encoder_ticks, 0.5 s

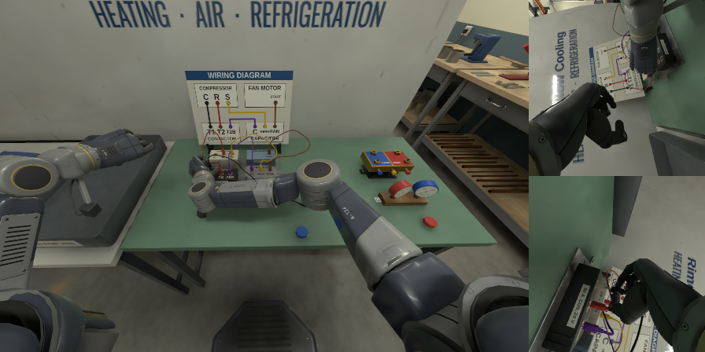R joints -19 75 -100 58 3 -59 28, 611 195 82, 85 -33 -42, 40 92 7, 1, tips 18 34 106, 19 57 108, 6 44 65, -10 42 58, -21 41 52. L joints 84 58 -59 111 75 -60 -70, 520 357 233, 77 30 -57, -43 89 -12, 15, tips 17 -26 107, 17 -68 108, 7 -44 74, -10 -40 66, -22 -39 59. Torso joints 530. Base. Camera 112 0 570, 67 -2 -74, -2 -100 0
1829,2904,906,2708,2077,1372,2371,1,18,34,106,19,57,108,6,44,65,-10,42,58,-21,41,52,3002,2710,1381,3315,2903,1363,1250,15,17,-26,107,17,-68,108,7,-44,74,-10,-40,66,-22,-39,59,530,0,0,2048

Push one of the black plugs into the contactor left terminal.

1820,2883,904,2688,2046,1372,2405,0,18,36,104,20,53,106,6,44,65,-10,42,58,-21,41,52,3002,2710,1381,3315,2903,1363,1250,15,17,-26,107,17,-68,108,7,-44,74,-10,-40,66,-22,-39,59,530,0,0,2048
